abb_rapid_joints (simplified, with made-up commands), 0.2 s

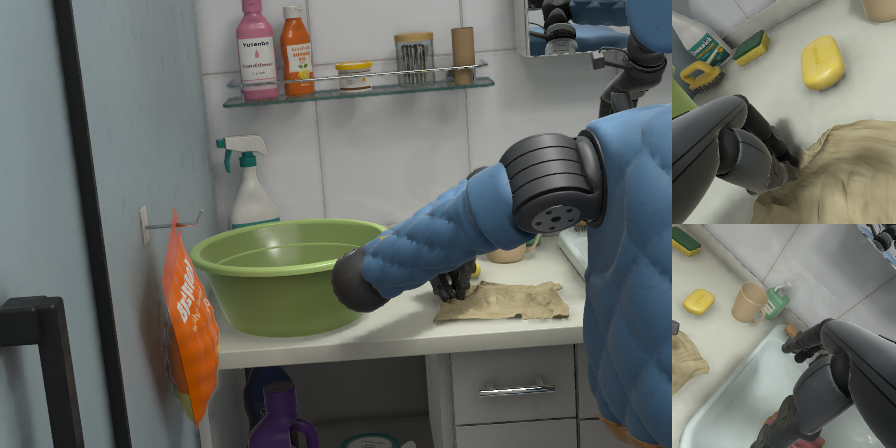R joints 120 14 -80 111 -103 101 -86, 463 9 255, 0 0 -100, 100 0 0, 96, tips 17 -13 122, 29 106 123, 6 107 125, -18 107 121. L joints 56 46 -51 118 28 -102 78, 546 275 17, 0 0 -100, -87 -50 0, 0, tips 16 -40 124, 24 -49 124, 6 -49 125, -13 -47 121. Torso joints 265. Camera -1225 650 567, 97 -10 -22, -12 -99 -8
T_ROB_R: MoveAbsJ [120.4,14.5,-80.1,111.1,-102.7,100.8,-85.9], v10, fine, tool0;
T_ROB_R: g_MoveTo 96.0;
T_ROB_R: Set_thumb [16.8,-12.7,121.9];
T_ROB_R: Set_index [29.1,105.9,123.5];
T_ROB_R: Set_middle [5.6,107.0,124.6];
T_ROB_R: Set_ring [-18.0,106.8,121.1];
T_ROB_L: MoveAbsJ [56.1,46.1,-50.6,118.1,28.5,-102.3,78.1], v10, fine, tool0;
T_ROB_L: g_MoveTo 0.0;
T_ROB_L: Set_thumb [16.0,-40.4,123.6];
T_ROB_L: Set_index [23.6,-48.7,124.3];
T_ROB_L: Set_middle [5.6,-48.8,125.3];
T_ROB_L: Set_ring [-12.6,-47.2,121.3];
Set_torso [265.5];

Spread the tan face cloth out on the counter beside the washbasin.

T_ROB_L: MoveAbsJ [56.2,46.1,-50.6,118.1,28.6,-102.5,78.0], v10, fine, tool0;
T_ROB_L: Set_thumb [19.5,-60.0,115.7];
T_ROB_L: Set_index [22.6,-38.0,119.3];
T_ROB_L: Set_middle [5.6,-41.5,121.6];
T_ROB_L: Set_ring [-12.1,-47.2,121.3];
